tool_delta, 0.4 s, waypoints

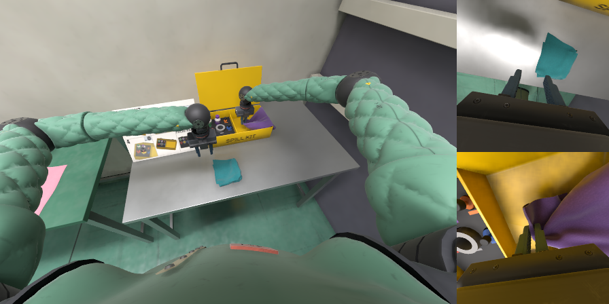R 103 693 786, 0 100 0, 97 0 23, 10. L -106 554 423, 0 100 0, 97 0 23, 46. Base. Head -5 52. Camera 756, 0 79 61, 100 0 0

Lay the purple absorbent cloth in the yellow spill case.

R501484525500500500496 L500500500 B500500500
